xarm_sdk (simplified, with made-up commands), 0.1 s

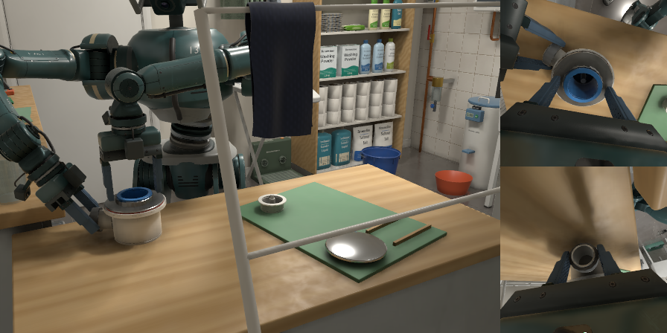R 516 -126 35, -2 59 -81, -100 -4 0, 50. L 512 -41 98, 0 -1 -100, -42 91 -1, 84. Base. Camera 1381 179 444, -94 1 -33, 2 100 -2
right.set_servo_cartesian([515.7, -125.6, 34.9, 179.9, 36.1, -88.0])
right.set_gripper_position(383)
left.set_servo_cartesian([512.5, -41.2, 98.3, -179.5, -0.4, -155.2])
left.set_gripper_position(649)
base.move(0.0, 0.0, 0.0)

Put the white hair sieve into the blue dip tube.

right.set_servo_cartesian([515.9, -125.6, 34.9, 179.9, 35.9, -87.9])
right.set_gripper_position(307)
left.set_servo_cartesian([510.6, -35.1, 121.3, -179.4, -0.4, -155.2])
base.move(-0.1, 0.0, 0.0)
